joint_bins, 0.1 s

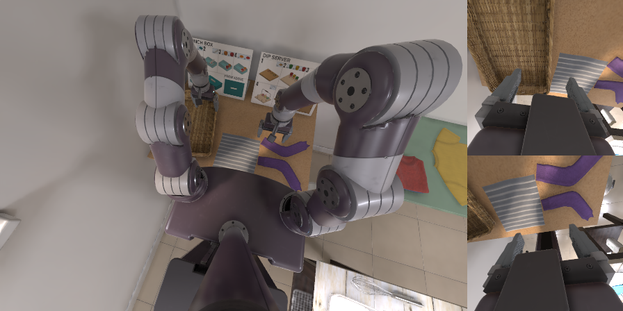R joints -24 12 18 120 0 31 24, 346 -57 1105, 0 -1 -100, 0 -100 1, 94. L joints 12 32 18 94 0 35 -12, 469 281 1047, 0 -1 -100, 0 -100 1, 94. Torso joints 844. Base. Camera 0 25 1694, 35 8 -93, 25 -97 1

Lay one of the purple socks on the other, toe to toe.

127 128 128 128 128 128 129 255 128 128 128 128 128 128 127 255 128 121 112 126
